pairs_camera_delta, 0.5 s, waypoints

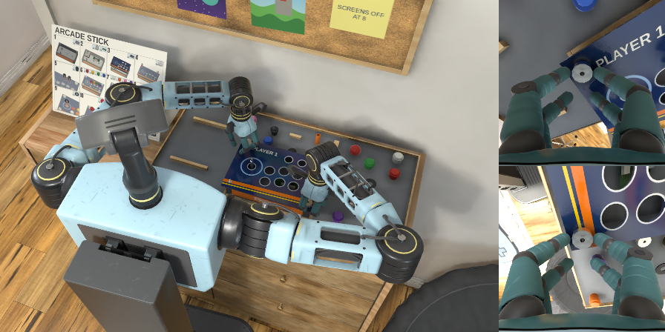R 181 109 1330, 1 59 81, 52 -69 50, 27, tips 19 -22 131, 19 22 131, -19 19 131, -19 -20 130. L -21 -67 1463, 2 59 80, 62 62 -47, 27, tips 19 22 131, 19 -22 132, -19 -20 130, -19 19 131. Base. Camera 1227, -1 -59 -81

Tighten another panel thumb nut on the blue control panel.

R: position x=-3 y=-19 z=+13 rotation rx=-1.1 ry=-46.6 rz=-63.4 grip=+1 thumb thumb_x=+0 thumb_y=+0 thumb_z=+0 index index_x=+0 index_y=-1 index_z=+0 middle middle_x=+0 middle_y=+3 middle_z=+0 ring ring_x=+0 ring_y=-2 ring_z=+1 | L: position x=+23 y=+4 z=-3 rotation rx=-1.2 ry=-46.9 rz=-63.3 grip=-1 thumb thumb_x=+0 thumb_y=+0 thumb_z=+0 index index_x=+0 index_y=+0 index_z=+0 middle middle_x=+0 middle_y=-1 middle_z=+0 ring ring_x=+0 ring_y=+2 ring_z=+0 | base forward=+0 left=+0 turn_left=+0.0
